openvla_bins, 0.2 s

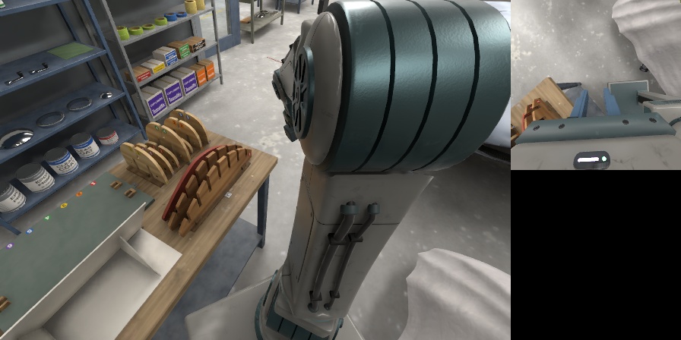R 147 -60 656, 31 53 79, 41 67 -62, 28. Base. Camera 1610, 0 -67 -74

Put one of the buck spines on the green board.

128 128 128 128 128 128 66 128 128 139
